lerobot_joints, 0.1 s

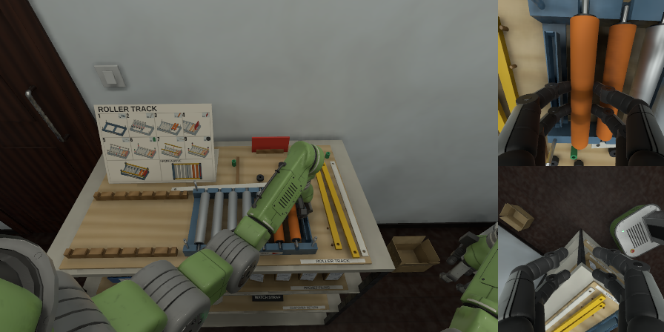R joints 32 -15 88 36 126 140 -55, 445 -426 1023, 0 0 -100, -85 53 0, 34, tips 18 -25 147, 18 24 146, -18 24 146, -18 -24 146. L joints -23 33 9 64 129 136 78, 575 -14 947, 0 0 -100, -27 96 0, 25, tips 18 21 146, 18 -19 146, -18 -20 145, -18 21 146. Torso joints 800. Base. Head 14 47. Camera 112 17 1647, 66 17 -73, 24 -97 0
{"right_j1.pos": 32.2, "right_j2.pos": -15.1, "right_j3.pos": 88.4, "right_j4.pos": 35.7, "right_j5.pos": 125.9, "right_j6.pos": 140.4, "right_j7.pos": -54.6, "right_grip.pos": 27, "right_thumb_x.pos": 18.4, "right_thumb_y.pos": -25.1, "right_thumb_z.pos": 146.6, "right_index_x.pos": 18.4, "right_index_y.pos": 24.4, "right_index_z.pos": 146.5, "right_middle_x.pos": -18.4, "right_middle_y.pos": 24.4, "right_middle_z.pos": 146.5, "right_ring_x.pos": -18.4, "right_ring_y.pos": -24.5, "right_ring_z.pos": 146.2, "left_j1.pos": -23.2, "left_j2.pos": 33.5, "left_j3.pos": 9.0, "left_j4.pos": 64.3, "left_j5.pos": 129.0, "left_j6.pos": 135.7, "left_j7.pos": 77.8, "left_grip.pos": 19, "left_thumb_x.pos": 18.4, "left_thumb_y.pos": 21.2, "left_thumb_z.pos": 145.6, "left_index_x.pos": 18.4, "left_index_y.pos": -19.4, "left_index_z.pos": 145.6, "left_middle_x.pos": -18.4, "left_middle_y.pos": -19.7, "left_middle_z.pos": 145.4, "left_ring_x.pos": -18.4, "left_ring_y.pos": 20.9, "left_ring_z.pos": 145.9, "t1.pos": 800.3, "forward.pos": 0.0, "left.pos": 0.0, "turn_left.pos": 0.0, "pan.pos": 14.0, "tilt.pos": 47.1}

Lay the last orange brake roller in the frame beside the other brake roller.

{"right_j1.pos": 32.2, "right_j2.pos": -15.1, "right_j3.pos": 88.4, "right_j4.pos": 35.7, "right_j5.pos": 125.9, "right_j6.pos": 140.4, "right_j7.pos": -54.6, "right_grip.pos": 27, "right_thumb_x.pos": 18.4, "right_thumb_y.pos": -25.1, "right_thumb_z.pos": 146.7, "right_index_x.pos": 18.4, "right_index_y.pos": 24.7, "right_index_z.pos": 146.3, "right_middle_x.pos": -18.4, "right_middle_y.pos": 24.7, "right_middle_z.pos": 146.3, "right_ring_x.pos": -18.4, "right_ring_y.pos": -24.8, "right_ring_z.pos": 146.3, "left_j1.pos": -23.1, "left_j2.pos": 33.7, "left_j3.pos": 7.7, "left_j4.pos": 63.9, "left_j5.pos": 130.6, "left_j6.pos": 133.2, "left_j7.pos": 79.9, "left_grip.pos": 8, "left_thumb_x.pos": 18.4, "left_thumb_y.pos": -10.9, "left_thumb_z.pos": 129.0, "left_index_x.pos": 18.4, "left_index_y.pos": 24.8, "left_index_z.pos": 117.3, "left_middle_x.pos": -18.4, "left_middle_y.pos": 23.4, "left_middle_z.pos": 117.3, "left_ring_x.pos": -18.4, "left_ring_y.pos": -25.1, "left_ring_z.pos": 116.5, "t1.pos": 800.4, "forward.pos": -0.1, "left.pos": 0.1, "turn_left.pos": 0.0, "pan.pos": 14.0, "tilt.pos": 47.1}
